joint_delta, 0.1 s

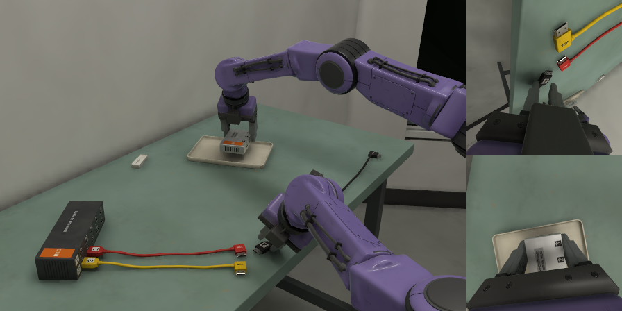R joints 115 46 -30 38 9 -70 -95, 407 -805 48, -14 -35 -93, -92 39 0, 65. L joints 81 -18 84 68 57 52 -54, 417 -333 28, 18 -62 -76, 68 -48 55, 22. Torso joints 705. Camera 604 476 601, -12 -89 -43, -99 14 0

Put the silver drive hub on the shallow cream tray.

R494500503504499508499490 L505509501517496503508500
